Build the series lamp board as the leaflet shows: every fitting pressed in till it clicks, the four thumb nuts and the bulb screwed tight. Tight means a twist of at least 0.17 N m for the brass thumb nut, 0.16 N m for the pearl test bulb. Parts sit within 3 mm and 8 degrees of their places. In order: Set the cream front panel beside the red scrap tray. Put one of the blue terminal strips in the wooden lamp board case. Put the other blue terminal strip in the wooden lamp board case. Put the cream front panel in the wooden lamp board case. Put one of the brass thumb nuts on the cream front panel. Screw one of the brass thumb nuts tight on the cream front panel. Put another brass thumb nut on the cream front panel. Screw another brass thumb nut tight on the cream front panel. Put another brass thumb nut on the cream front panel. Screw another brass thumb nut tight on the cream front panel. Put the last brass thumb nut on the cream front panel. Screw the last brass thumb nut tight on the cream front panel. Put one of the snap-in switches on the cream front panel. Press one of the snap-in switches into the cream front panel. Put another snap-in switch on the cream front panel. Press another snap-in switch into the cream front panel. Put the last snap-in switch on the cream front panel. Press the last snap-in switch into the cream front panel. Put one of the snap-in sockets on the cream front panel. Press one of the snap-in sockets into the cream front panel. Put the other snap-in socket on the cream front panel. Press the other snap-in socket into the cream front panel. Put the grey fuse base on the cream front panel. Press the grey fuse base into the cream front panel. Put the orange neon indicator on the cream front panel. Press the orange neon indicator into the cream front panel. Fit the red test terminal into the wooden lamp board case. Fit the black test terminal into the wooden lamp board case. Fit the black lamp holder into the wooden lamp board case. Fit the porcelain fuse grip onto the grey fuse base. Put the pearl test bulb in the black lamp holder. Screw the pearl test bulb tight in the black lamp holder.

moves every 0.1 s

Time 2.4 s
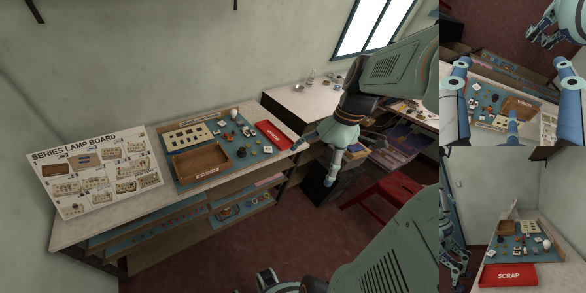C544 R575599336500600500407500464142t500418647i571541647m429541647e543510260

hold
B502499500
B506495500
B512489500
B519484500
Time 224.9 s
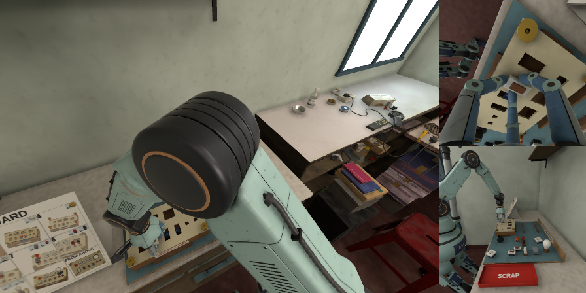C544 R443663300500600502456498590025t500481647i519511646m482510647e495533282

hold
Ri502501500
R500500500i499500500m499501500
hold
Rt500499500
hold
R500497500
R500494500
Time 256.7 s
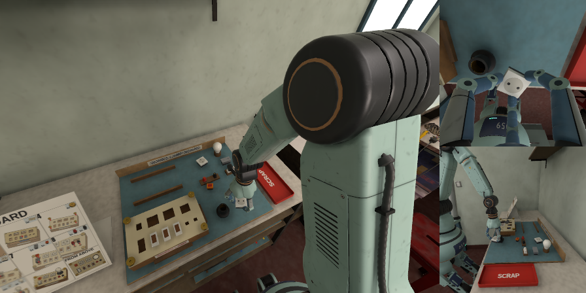C544 R517658334501600500600499500044t500473646i528515646m472515646e532521293

R438489488499491501500
R437491488499490501500
R437492488500490501500
R438494489500491501500
R437496488499490501500
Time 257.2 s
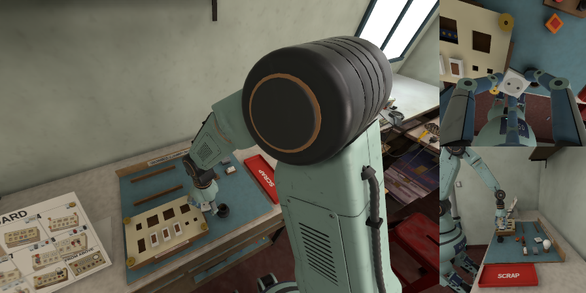C544 R484653328502600500598498518044t500473646i528516646m472515646e520523289

R438497488499490501500
R437499488500490501500i474490489m526490489
R437501488500491501500
R439503488499491501500
R443506489499491501500i475491489
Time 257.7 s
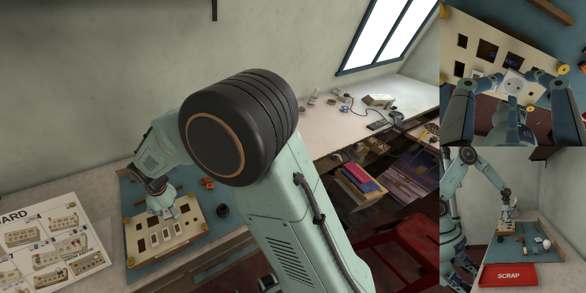C544 R450652321502600500593498536044t500474646i528516646m472515646e503531289

R455510492500493501500
R470513495500495501500
R485513497
R495510499
R500505500
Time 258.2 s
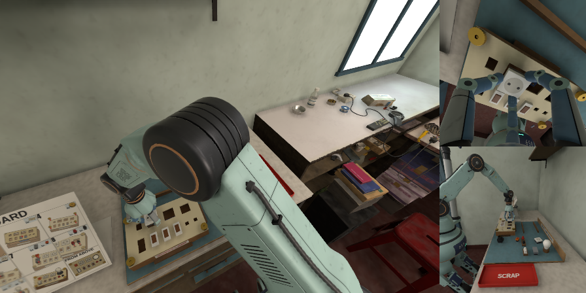C544 R436658319501600500590499543044t500474646i528516646m472515646e493539289

R501502500500500501500t500513494i474492489m526491489
R500500500
hold
hold
hold
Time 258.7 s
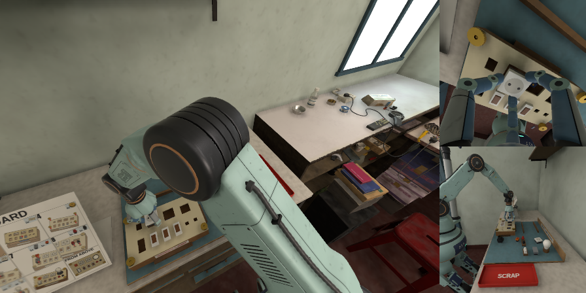C544 R436658319500600500590500543044t500475645i527517646m472516647e493539290

R499502500501499499500
R498504500502498498500
R498505500t500511496m527491489
R499505500501500499500
R500506500
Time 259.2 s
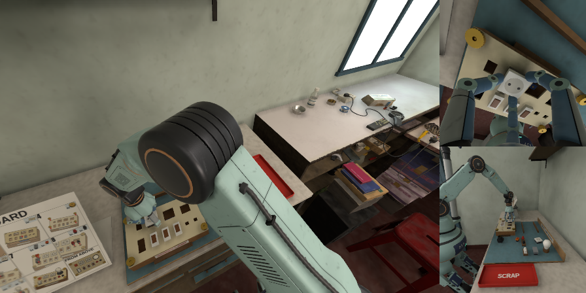C544 R435661319503600502590497544044t500475645i528517646m472516647e491540289

R501507500
R501507500
R500506500
R500504500
hold
hold
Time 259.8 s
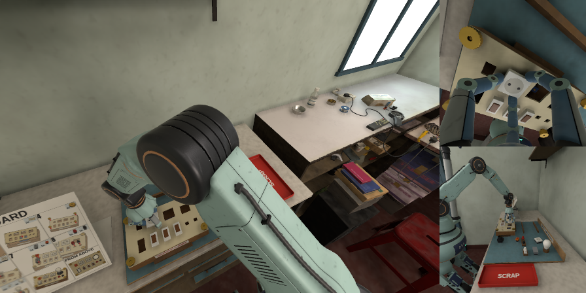C544 R435663319503600502590497544044t500474645i527517646m472516646e490542290

Rt500505498i486495496m514495496
Rt500501500i499500500m500500501
Rt500498500i502501500m498501500
Rt500496500i503502500m497502500
Rt500492500i504502500m496503500
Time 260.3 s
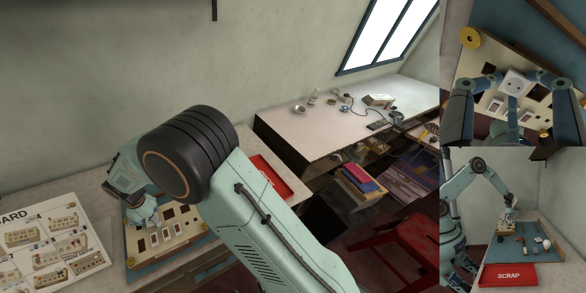C544 R435663319503600502590497544050t500471645i531519647m470517647e490542290

Rt500490501i504502500m495503500
Rt500490501i503501500
Rt500492501i500499500m496502500
Rt500493501m501500500
R500500500t500497501i498499500m502499500
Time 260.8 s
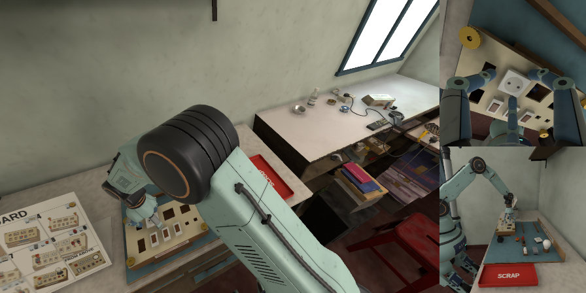C544 R435663319503600502590497544063t500459647i533519647m465520646e490542290

R500498500t500501500i497498499
R500495500t500510498i489493497m511494497
R499491500t500517495i481489493m519489493
R499487500t500500501i502501500m500500501
R500488500t500494502i507505502m494504502
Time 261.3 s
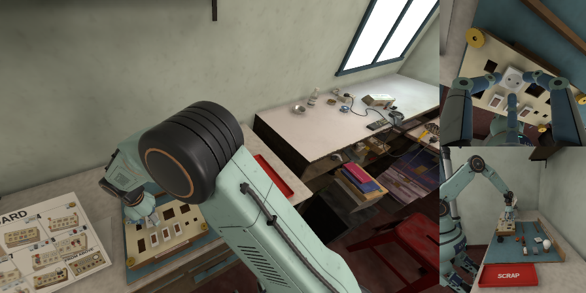C544 R435659319503600502590497544046t500467645i526514645m473515645e491540289

Ri508507502
R500499500i504503501
Rm499501500
hold
Rt500512500i490494500m510494500
R500500500499500500500
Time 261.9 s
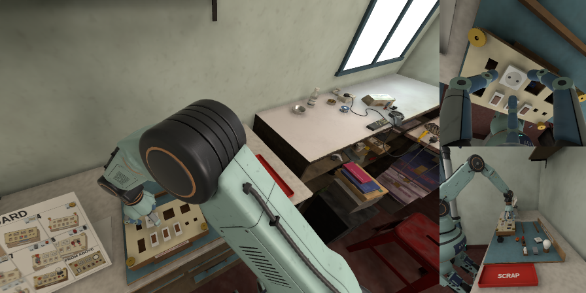C544 R435658319503600502590497544054t500465647i530518647m470518647e492539289

R501501501499500501500t500512500i490494500m510494500
Rt500503500i495497500m505497500
Rt500505498i494496497m507496497
R500500500499500501500t500505500i496498500m504498500
Ri497498501m503498501
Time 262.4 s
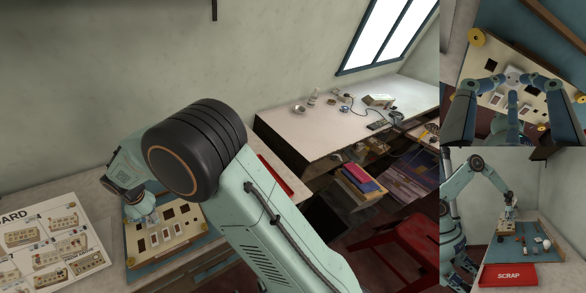C544 R435659319501600501590499544026t500479646i519511645m482510645e493539290

R501500500m502499501
Rt500504499i495497498m505497498
Rt500501500i499499500m501500500
R500501500
Rm499501501
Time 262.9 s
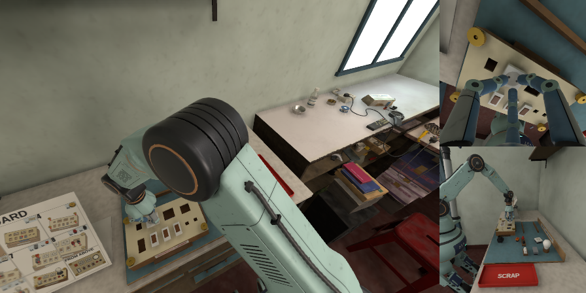C544 R435659319501600500590499544021t500482646i516509646m484509646e493539290

R500502500t500499500
R500505500
R500508500
R500509500
R500509500500500501500
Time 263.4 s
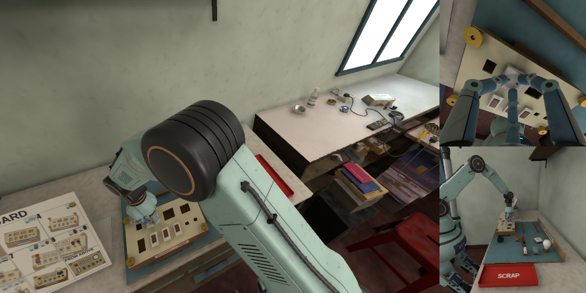C544 R435661319501600500590499544022t500481646i517509646m484510646e492540290

R500512500
R500513500
R500513500499500499500i499500500
Rt500504499i494496498m506496498
Rt500509496i488493494m512493494
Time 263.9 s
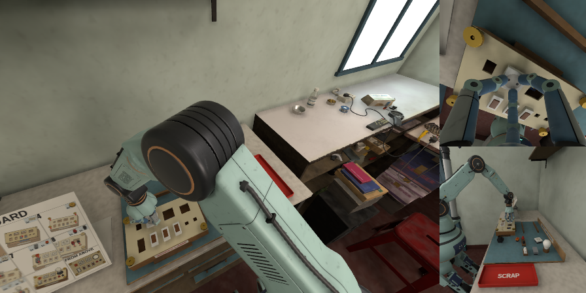C544 R435662319500600500590500544022t500482646i516510646m484510646e491541291

Rt500514494i481489490m519489490
R502506501t500509496i489493493m511493493
R504494502t500494502i507504502m493504502
R506487508500496499500t500476505i522514506m478514506
R510487519500488500500t500472505i527517506m473516506
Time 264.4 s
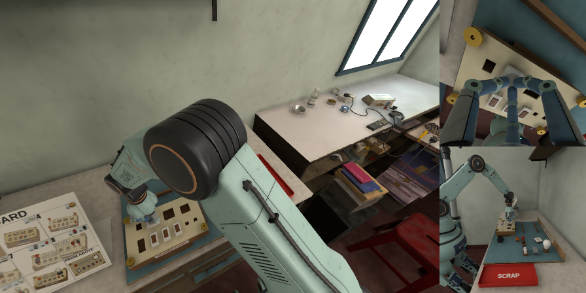C544 R436660320500600499589500547017t500480644i513507643m487507643e493540290

R516492533500479500500t500481502
R522496546500471500500
R527498554500466500500m496503500
R528500555501465500500
R527501554501465500500
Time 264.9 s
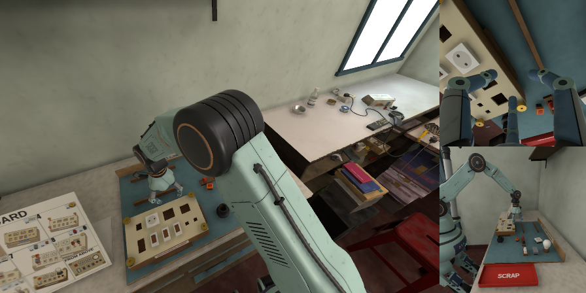C544 R448657344500600499552501585061t500461646i534519647m466519647e500541300

R528502555500465500500
R528503555500465500500
R527504555501464500500
R527505556501464500500
R528506555501465500500
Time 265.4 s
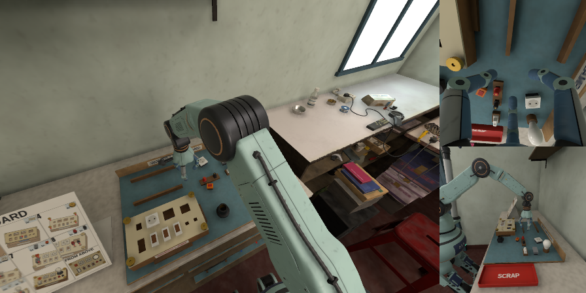C544 R463659375500600499488501599062t500461646i534520647m466520647e506552315

R527508553501466500500
R525509550501468500500
R520510541501473500500
R514511527501482500500
R508509515501490500500
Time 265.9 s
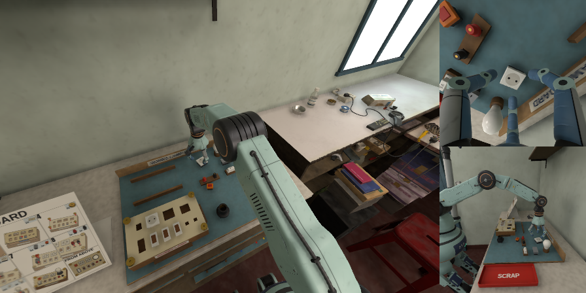C544 R475664398500600499440501580062t500461646i534520647m466520647e511568327

R503504506
R500500501501499500500
R500500500
hold
R500504500
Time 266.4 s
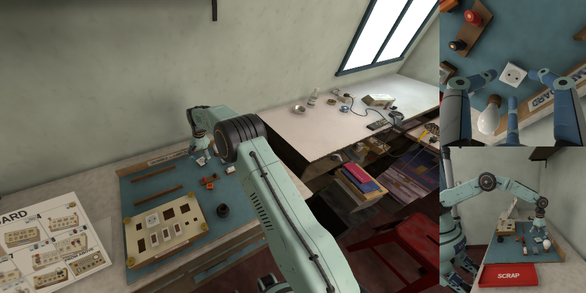C544 R476665400500600500436500577062t500461646i534520647m466520647e511569328

R499509501500500499500
R499513501
R500515500
R500514500
R500510500
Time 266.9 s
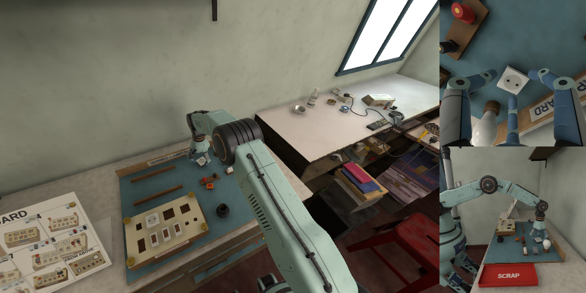C544 R476671400501600500436501577062t500461646i534520647m466520647e510574329

R500505500
hold
hold
hold
Rt500512500i490494500m510494500
hold
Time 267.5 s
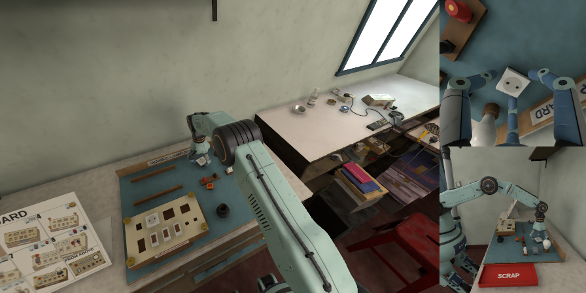C544 R476673400501600500436501577057t500464647i532519647m468519647e510574330

Rt500512500i489494500m510494500
Rt500501499i495498498m505498498
Rt500508496i486493494m513493494
Rt500514493i478488489m521488489
R500498500t500516494i477488490m523488490
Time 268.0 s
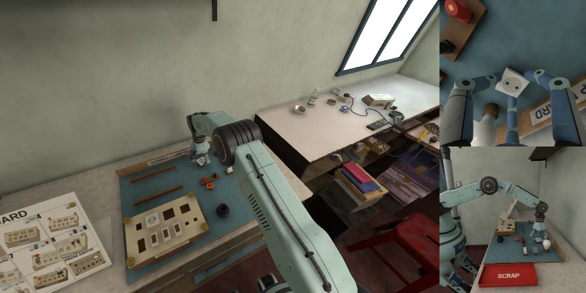C544 R476673400501600500436501577046t500471646i528515646m472515646e510574330

R500494500t500515494i478489490m522489491
R497487493500496500500m522490491
R493479480500490500500
R488476465500483500500
R482478452500476500500
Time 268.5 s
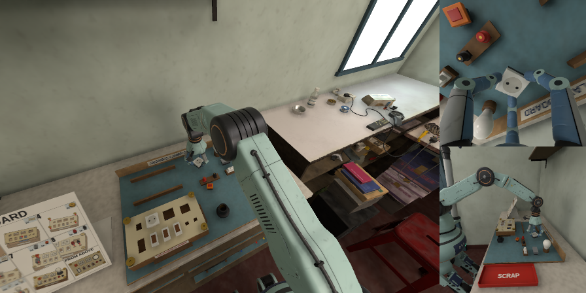C544 R472664389501600501423500563046t500471646i528515646m472515646e509563324

R480483445499472500500
R480486444499471500500
R480489443499471500500
R479490442499471500500
R479492443499471499500
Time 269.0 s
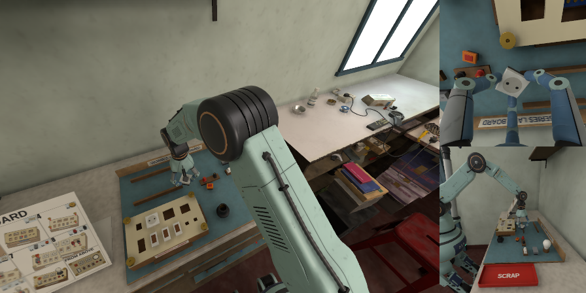C544 R461657358500600501401500514046t500471646i528515646m472515646e506543308

R479494442499470499500
R480496443499471500500
R481497445499473500500
R483499452499476500500
R487503464499481500500
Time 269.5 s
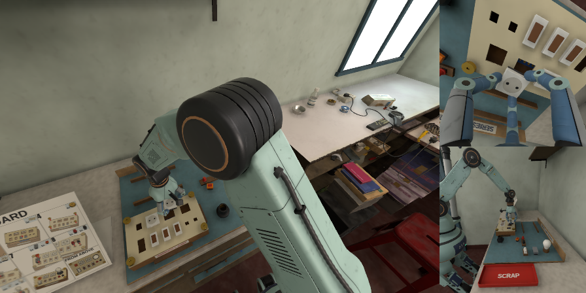C544 R451656329501600501407501463046t500471646i528515646m472515646e503534294

R492507478499488500500i477490491m523491491
R497508491
R500507498
hold
hold
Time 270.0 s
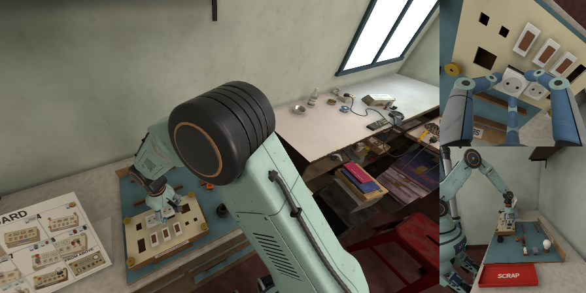C544 R450659325501600500410501457046t500472645i528515646m472516646e500535292

hold
R499502501499500501500
R499504502498501502500
R500505501
R500505500i476491490
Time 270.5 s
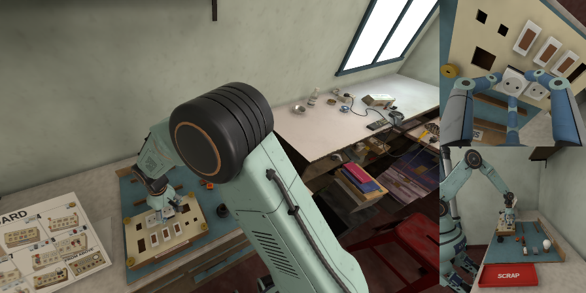C544 R449660326499600498409498458046t500472645i528515646m472516646e500536293

R500506500
R500506500
R500507500
R499506500
R499503500
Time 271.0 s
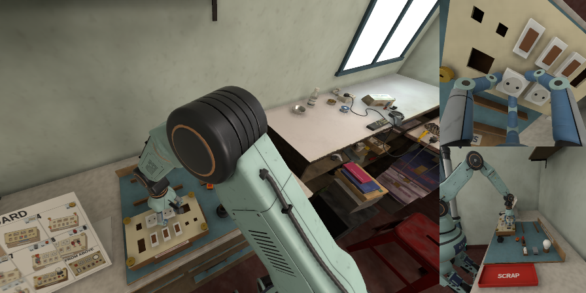C544 R449664326499600498409498458046t500472645i528515646m472516646e499537294

R500501500
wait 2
Rt500510497i481493493m518493494
Rt500503499i493498498m506497498
Rt500499500i501500500m499500500
Rt500497500i502501500m497502500
Rt500496500i503502500m497502500
hold
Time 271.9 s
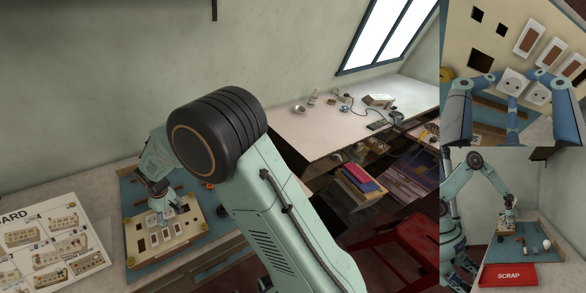C544 R449664326499600498409498458052t500468646i531517647m469517646e499537294

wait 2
Ri501501500m499501500
R500500500
R500499500m498501500
R500496500m499501500
R500493500t500498500m500500501
R500489500t500497501
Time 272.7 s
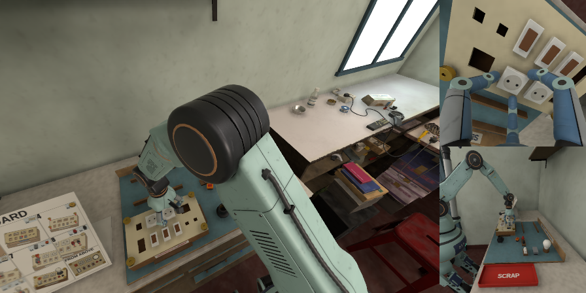C544 R449662326499600498409498458057t500466646i533518647m467519646e500536294

R500487500m501500500
R500492500
R499497500t500499500i499500500
hold
hold
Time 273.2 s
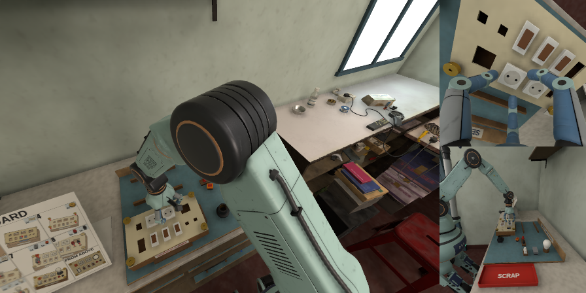C544 R449658326499600498409498458058t500463646i532518647m468519646e501535293

Rt500506500i495497500m505497500
Rt500511500i490494500m510494500
R501501500t500511500i490494500m510494500
R501501500501500499500t500512500i489494500m510494500
Rt500502499i497498499m502498499
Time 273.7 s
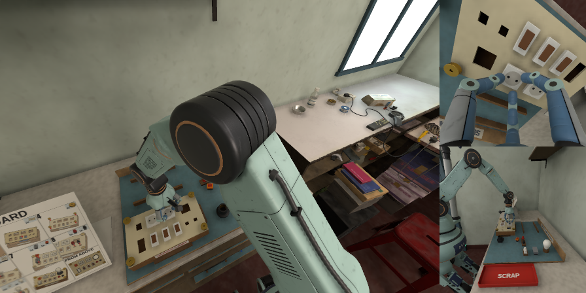C544 R450659326500600499409499458030t500478646i520512647m480512646e501535293

Rt500507497i490494496m510494496
Rt500501499i497499499m502499499
R500501500t500508498i491495496m509495497
Rt500512496i486492493m513493494
Rt500500502i502501502m499501502
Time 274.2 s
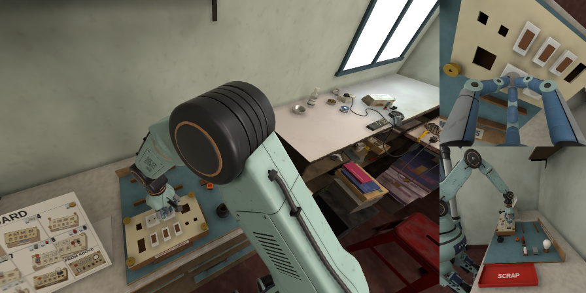C544 R450659326500600499409499458004t500488642i508504641m491505641e501535293

Rt500498502i501501502m499501502
R500500500501500499500t500493504i509505505m492504505
hold
R500501500t500498501
R500504500
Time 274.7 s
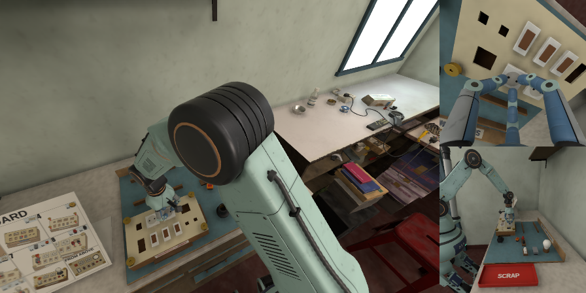C544 R450659326501600500409501458021t500481647i516509646m484509647e500535293

R500507500
R500508500
R500509500
R500510500
R500513500
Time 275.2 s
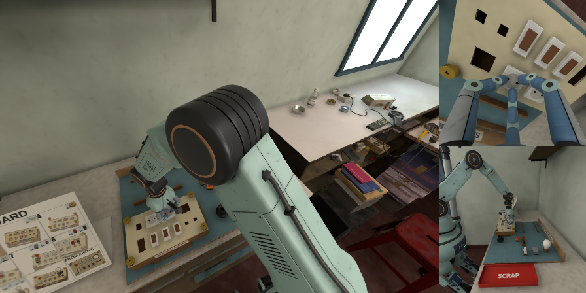C544 R449661326500600501409500458021t500481646i517509646m484509646e499537294

R500513500i500500501m499501501
Rm501500500
Rt500505499i494497498m506496498
Rt500509496i488493494m512493494
R500511500t500512495i485491492m515491492
R498501499t500505498i495496497m505497497
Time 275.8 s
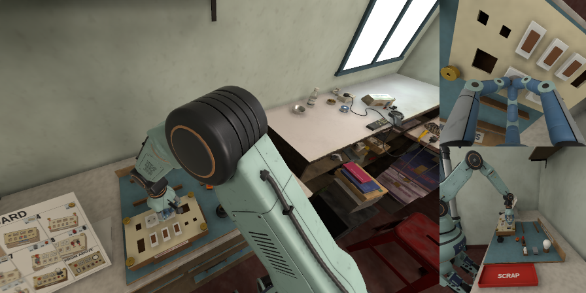C544 R450662326501600500409501458000t500489642i507503641m494502641e498537294

R498491500499501501500t500492502i510506503m490506503
R506486508500510501500t500483505i517511506m482511506
R514489518500522501500t500485504i516510505m483510505
R521494528500534500500
R526497536500543500500
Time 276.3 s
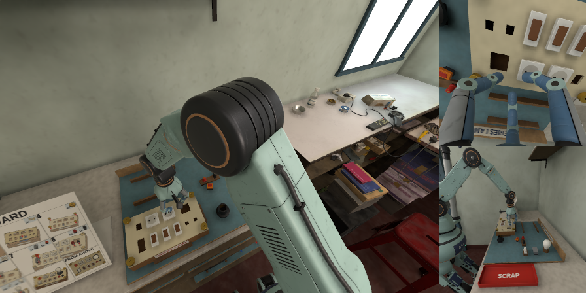C544 R456657335500600500400500496039t500472647i524514646m476513646e503535295

R529498539500547500500
R530499539500548500500
R529500539500547500500
R529501539500547499500
R529501539500547499500
